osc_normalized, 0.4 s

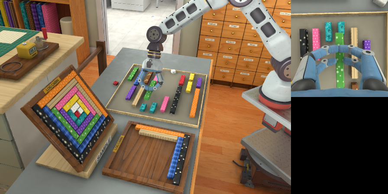R 894 -266 56, 30 30 -90, 71 -71 0, 0, tips 18 -8 130, 18 4 130, -18 16 131, -18 -16 131. Base. Camera 1444 629 758, -42 -70 -58, -87 50 2

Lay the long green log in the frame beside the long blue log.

[0.200, 0.511, 0.063, 0.000, 0.000, 0.000, 0.99, 0.000, 0.000, 0.000, 0.000, 0.000, 0.000, 0.000, 0.000, 0.000, 0.000, 0.000, 0.000, 0.000, 0.000, 0.000]
